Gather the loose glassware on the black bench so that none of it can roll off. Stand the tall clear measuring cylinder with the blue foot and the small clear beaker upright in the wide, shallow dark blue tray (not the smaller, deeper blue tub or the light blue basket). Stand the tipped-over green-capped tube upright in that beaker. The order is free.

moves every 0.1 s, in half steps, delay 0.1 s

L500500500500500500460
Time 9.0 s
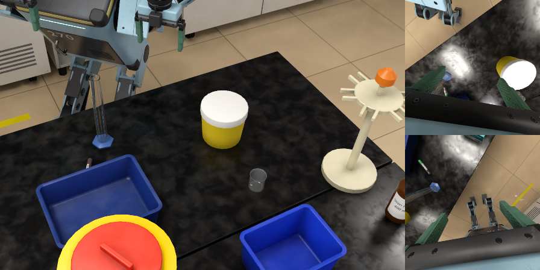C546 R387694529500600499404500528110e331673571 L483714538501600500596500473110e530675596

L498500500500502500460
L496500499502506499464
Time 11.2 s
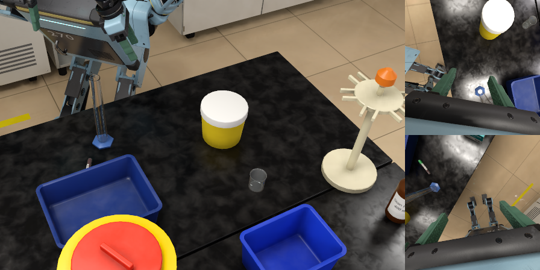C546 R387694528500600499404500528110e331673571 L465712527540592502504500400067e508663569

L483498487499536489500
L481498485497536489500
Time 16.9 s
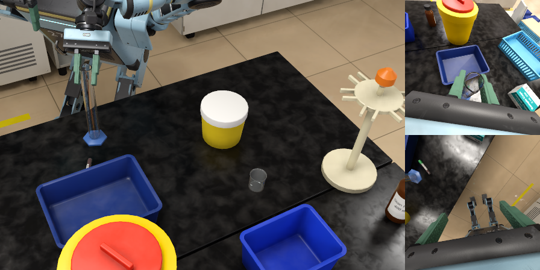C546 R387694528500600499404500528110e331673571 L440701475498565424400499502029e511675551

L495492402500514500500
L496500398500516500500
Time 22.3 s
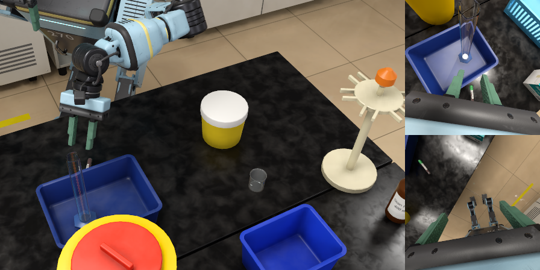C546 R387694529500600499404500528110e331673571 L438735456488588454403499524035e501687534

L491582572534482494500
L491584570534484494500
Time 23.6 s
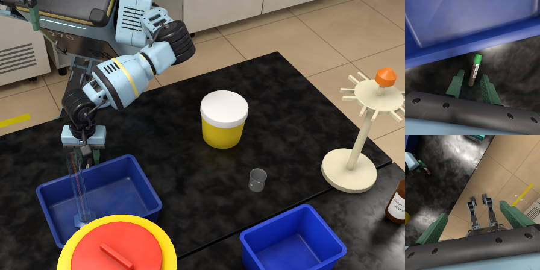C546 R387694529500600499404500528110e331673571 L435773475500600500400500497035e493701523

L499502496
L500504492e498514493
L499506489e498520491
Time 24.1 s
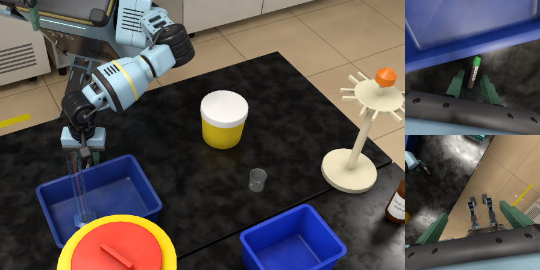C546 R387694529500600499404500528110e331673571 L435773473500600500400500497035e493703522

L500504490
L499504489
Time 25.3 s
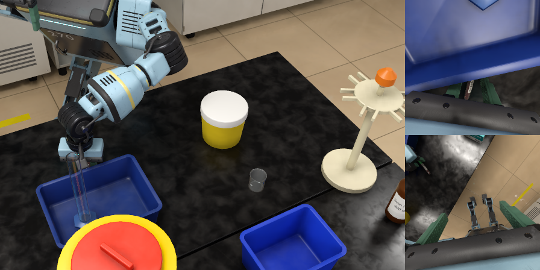C546 R387694529500600499404500528110e331673571 L434777467500600501400500498035e489707519

L500512500
L500512500
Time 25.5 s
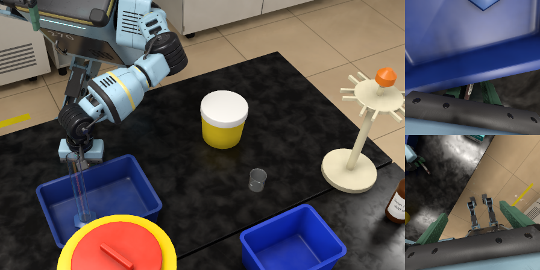C546 R387694529500600499404500528110e331673571 L434778467500600501400500498035e488708519

L500512500
L500512500
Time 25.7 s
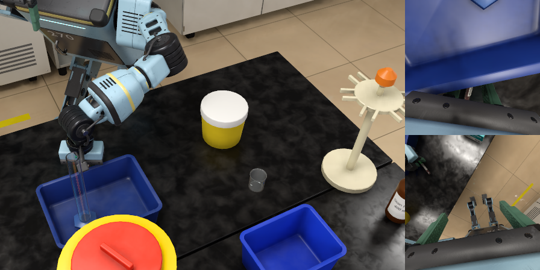C546 R387694529500600499404500528110e331673571 L434779467500600501400500498035e488708519

L500500500
hold
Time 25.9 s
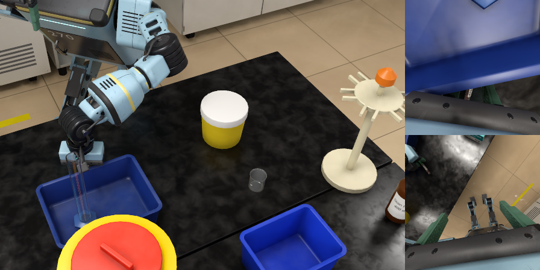C546 R387694529500600499404500528110e331673571 L434780467500600500400500498035e488708519

hold
hold
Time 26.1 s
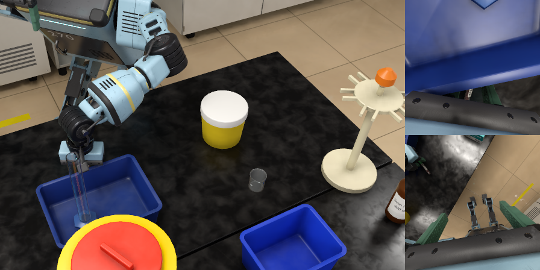C546 R387694528500600499404500528110e331673570 L434780467500600501400500498035e488708519

hold
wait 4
L500498500498500500464
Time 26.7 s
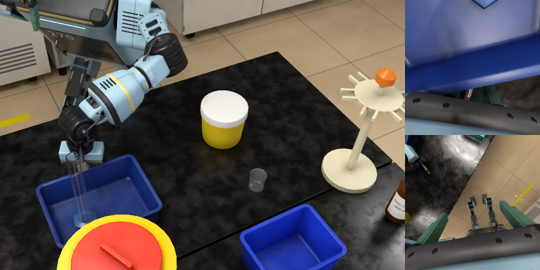C546 R387694529500600499404500528110e331673570 L434780467500600501400500498035e488708519

hold
L500500500500500500500
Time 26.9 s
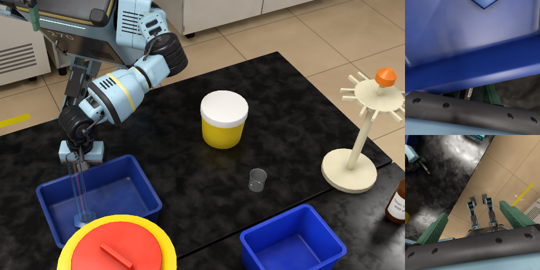C546 R387694528500600499404500528110e331673571 L434779467500600500400500498029e488708519

hold
hold
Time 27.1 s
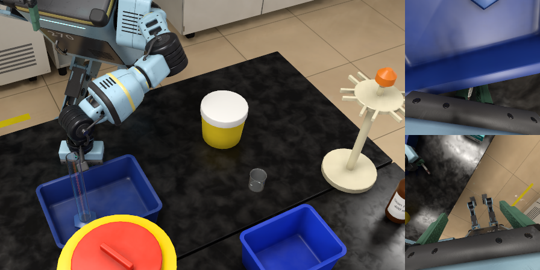C546 R387694529500600499404500528110e331673571 L434779467500600500400500497013e489708519

hold
L500498502
L497490503
L496476507
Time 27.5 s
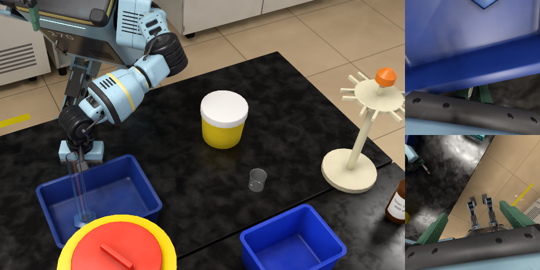C546 R387694529500600499404500528110e331673571 L434779467500600500400500498013e488708519

L493462513
L498454516498496500500
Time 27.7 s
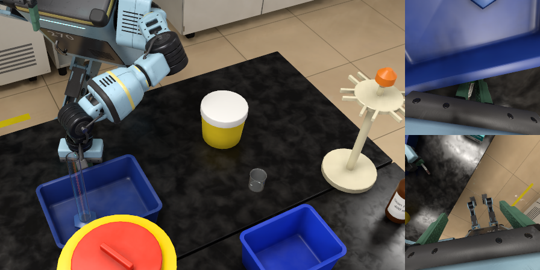C546 R387694528500600499404500528110e331673571 L434777468500600500400500498013e489707520

L504450516496490501500
L517454513492484500500
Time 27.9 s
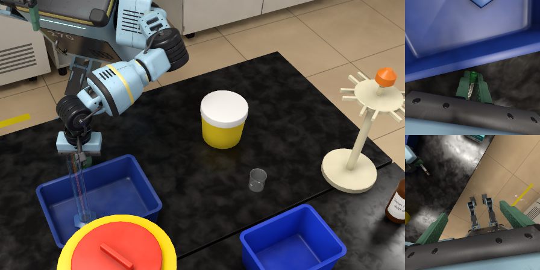C546 R387694529500600499404500528110e331673571 L433772469501600499400500496013e490704521

L533462508488478499500
L546468505486472497500
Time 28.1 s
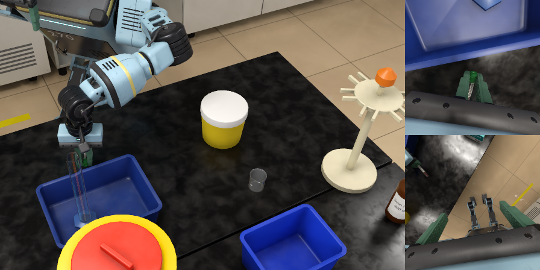C546 R387694529500600499404500528110e331673570 L435766471500600496400500490013e493701523

L550470504484468496500
L553472503483468494500
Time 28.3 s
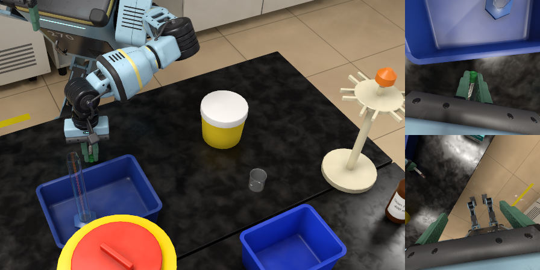C546 R387694529500600499404500528110e331673571 L440763471502600491402500480013e498698526

L553472501483468494500
L555472503485468492500
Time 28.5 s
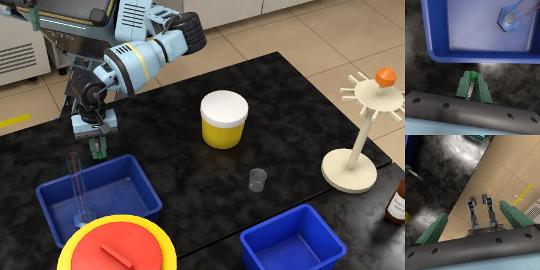C546 R387694529500600499404500528110e331673571 L446760472505599484405500468013e502696529

L557472504485468492500
L555470503484466490500
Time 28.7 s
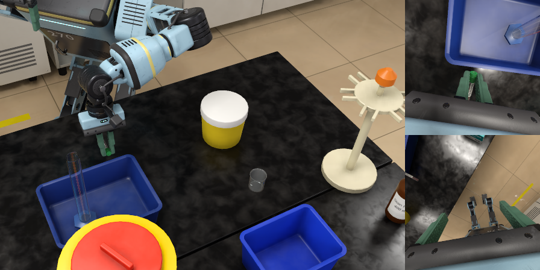C546 R387694529500600499404500528110e331673570 L452757472510597480410500456013e506694532

L555472503486466488500
L557474504486468488500
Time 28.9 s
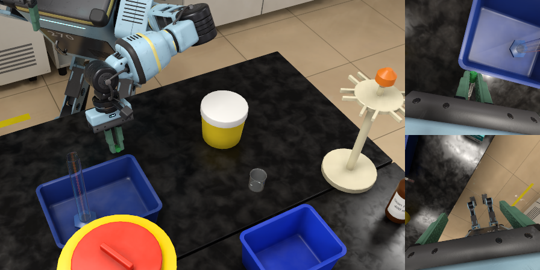C546 R387694529500600499404500528110e331673570 L458753472516595475417500445013e508692535

L561476503485470486500e520496517
L566482498485470484500
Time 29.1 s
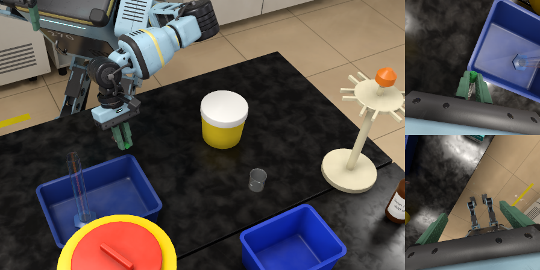C546 R387694529500600499404500528110e331673570 L465750472524593472424500435013e510691537

L571490495484472482500
L576494492483474477500
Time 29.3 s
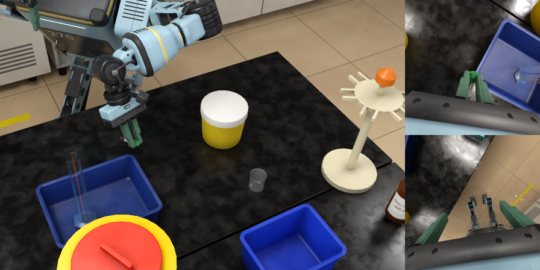C546 R387694529500600499404500528110e331673570 L472748472532590470432500427013e512691539

L579496491483476475500
L579498491485476476500
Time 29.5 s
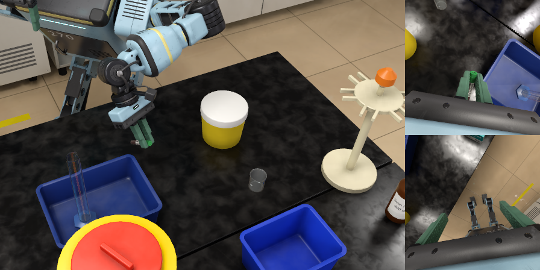C546 R387694528500600499404500528110e331673570 L480748471542585468440500420013e514690540

L579500491485476476500
L580500491486476474500
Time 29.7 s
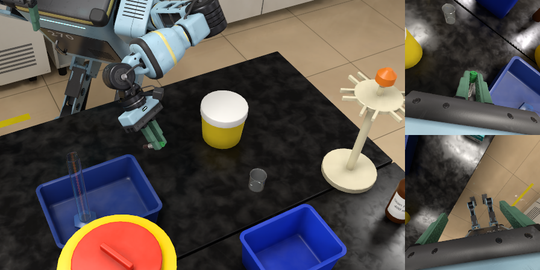C546 R387694529500600499404500528110e331673570 L489747470553579468447500415013e515691541

L580498491488476472500
L578496492490476473500e498508493
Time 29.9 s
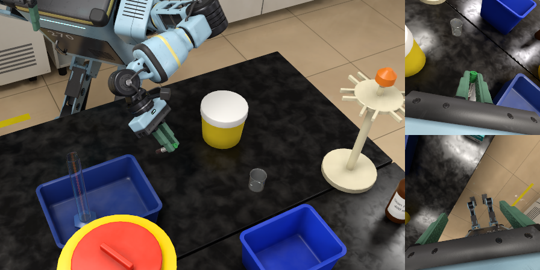C546 R387694529500600499404500528110e331673570 L498747469563571469456500410013e515691541

L578496492490476473500e497512489
L574498493492476473500
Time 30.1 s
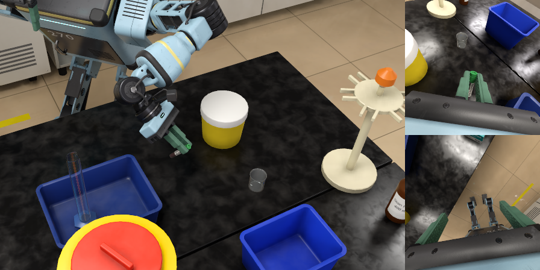C546 R387694529500600499404500528110e331673570 L507747468573563473464501407013e515692540

L565498495494480476500
L550498498495484480500
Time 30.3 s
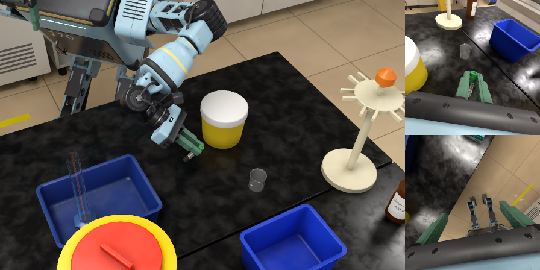C546 R387694529500600499404500528110e331673571 L515747467581555478473500404013e514693539

L532498497497490489500
L516500500499494494500
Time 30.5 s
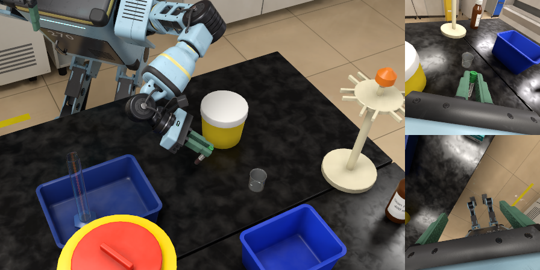C546 R387694528500600499404500528110e331673570 L521746467586548482479500402013e513694538

hold
hold
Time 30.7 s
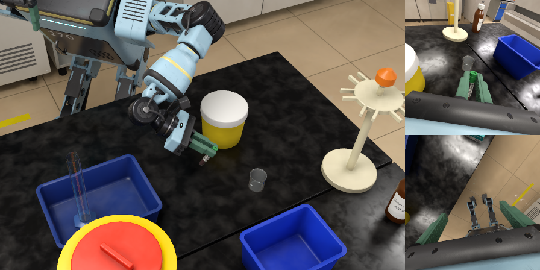C546 R387694528500600499404500528110e331673570 L523746467588545484482500402013e513694537

hold
L513498499499498496500
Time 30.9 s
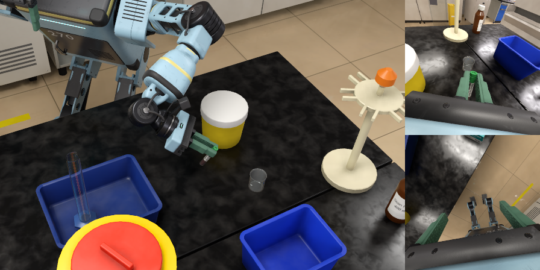C546 R387694528500600499404500528110e331673570 L523746467588545484482500402013e513694537

L528498497498492491500
L547500495498486483500
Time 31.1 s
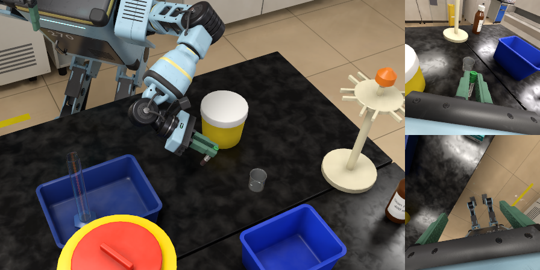C546 R387694529500600499404500528110e331673570 L524746467589544485483500402013e513694537

L563500495498480477500
L573498495497478472500
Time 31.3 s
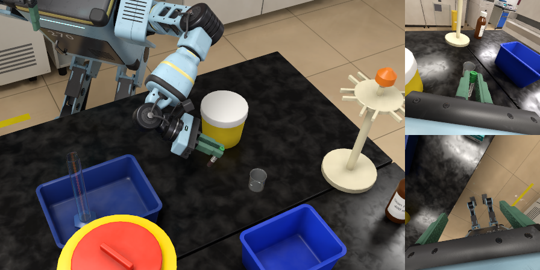C546 R387694529500600499404500528110e331673571 L529746466592538489488500401013e511695535

L578496494499476471500
L578496494501476469500
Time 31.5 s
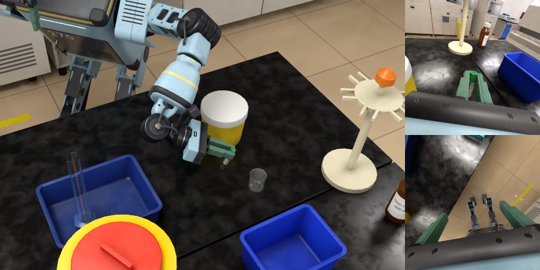C546 R387694529500600499404500528110e331673571 L538746465596529497497500400013e509698533

L573498495503476470500
L561508496502480476500
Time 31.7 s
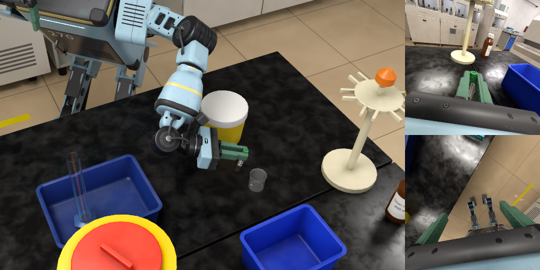C546 R387694529500600499404500528110e331673571 L546746465598518507507500400013e506702529

L546520497502486482500
L525534498502494490500
